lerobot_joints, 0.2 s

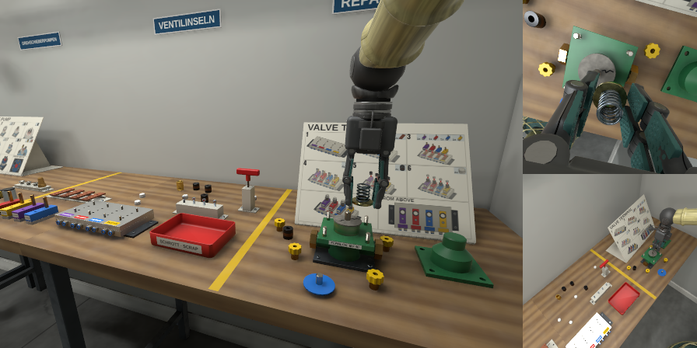R joints 145 12 22 82 -23 -70 10, 822 -160 150, 0 0 -100, 19 -98 -1, 37. Torso joints 417. Base. Camera 313 -227 321, 84 48 -26, 50 -87 -1
{"j1.pos": 145.4, "j2.pos": 12.1, "j3.pos": 22.4, "j4.pos": 82.4, "j5.pos": -23.2, "j6.pos": -69.8, "j7.pos": 10.4, "grip.pos": 33, "t1.pos": 416.8, "forward.pos": 0.0, "left.pos": 0.0, "turn_left.pos": 0.0}

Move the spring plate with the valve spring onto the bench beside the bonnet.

{"j1.pos": 146.6, "j2.pos": 15.4, "j3.pos": 20.2, "j4.pos": 85.7, "j5.pos": -25.0, "j6.pos": -68.0, "j7.pos": 8.6, "grip.pos": 26, "t1.pos": 417.1, "forward.pos": 0.0, "left.pos": 0.0, "turn_left.pos": 0.0}
